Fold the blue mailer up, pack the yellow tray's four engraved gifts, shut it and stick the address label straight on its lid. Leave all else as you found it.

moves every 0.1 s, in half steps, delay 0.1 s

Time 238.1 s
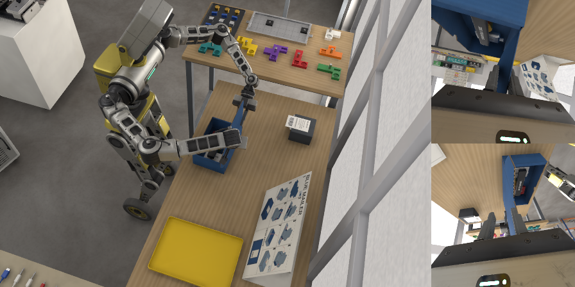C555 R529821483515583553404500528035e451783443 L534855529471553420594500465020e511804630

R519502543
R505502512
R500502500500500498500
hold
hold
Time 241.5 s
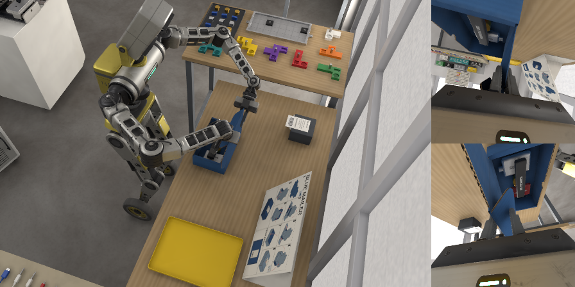C555 R521837497518587545407500536055e446784439 L535855527468553421593500463008e512805626

R507456427510500497500
R518486414510500497500
R518522416510500497500
R513548425510500495500
R502572444508500495500e485536491
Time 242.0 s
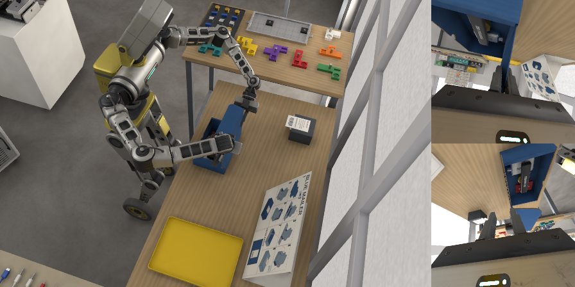C555 R524832477520582553407500536030e441789436 L535855527468553421593500463008e512805626

R493584458508500495500e483536491
R486590469510500497500
R482586479510502497500
R472554498508502495500
R465518517508500495510
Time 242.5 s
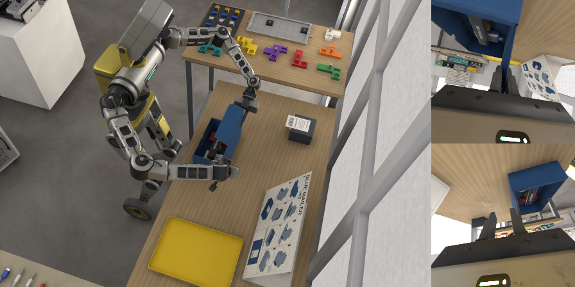C555 R521854468523576560407500537030e436800433 L535855527468553421593500463008e512806627

R470500526510500495500
R476500534514500497525
R487500541518500495500
R495500542518498493500
R502500528512498495500
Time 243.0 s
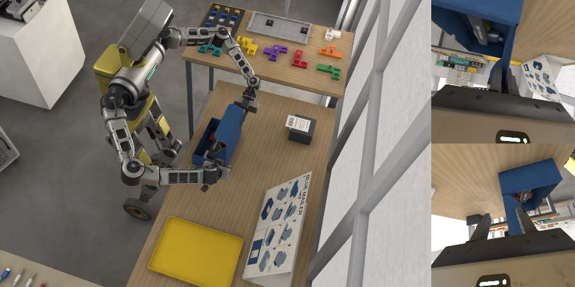C555 R515855476527567569407500537055e429803431 L535855527468553421593500462008e512806626

R503500512
hold
hold
R506500526510502497513
R508500550518502493500
